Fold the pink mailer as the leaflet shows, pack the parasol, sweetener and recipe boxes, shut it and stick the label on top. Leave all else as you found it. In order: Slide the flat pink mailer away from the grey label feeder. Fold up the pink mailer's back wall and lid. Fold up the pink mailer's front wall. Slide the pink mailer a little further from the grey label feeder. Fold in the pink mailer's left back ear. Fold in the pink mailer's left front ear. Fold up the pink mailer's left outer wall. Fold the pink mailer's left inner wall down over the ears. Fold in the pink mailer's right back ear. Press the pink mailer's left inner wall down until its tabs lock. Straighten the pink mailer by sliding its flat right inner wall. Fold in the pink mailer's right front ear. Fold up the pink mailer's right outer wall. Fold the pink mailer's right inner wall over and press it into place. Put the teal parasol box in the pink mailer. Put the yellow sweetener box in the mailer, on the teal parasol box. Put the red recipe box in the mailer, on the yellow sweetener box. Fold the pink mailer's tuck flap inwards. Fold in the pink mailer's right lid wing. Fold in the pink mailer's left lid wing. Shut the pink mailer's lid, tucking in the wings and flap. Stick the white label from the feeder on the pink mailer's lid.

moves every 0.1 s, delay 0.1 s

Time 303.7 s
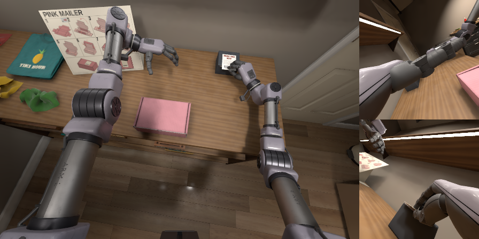C568 R566646379456553573473415545000t515539623i521553626m505554624r489550622l471549609e582629255 L482623362541590490409541493056t622474545i525403626m505402625r485403622l462404606e443581289 E500569

R500502500i499491497
Ri499492497
R500500500
R499488497
R499476492
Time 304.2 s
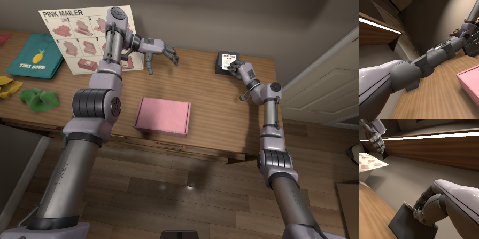C568 R566646379456553573473415545000t515539624i521553626m505553624r489550622l472549609e582629255 L482623362541590490409541493056t622474545i525403626m505402625r485403622l462404606e443581289 E500569

R498470485i499491497m500499500r500499500
R497471481m500498499
R496471479m500497499
R496473479
R497473478
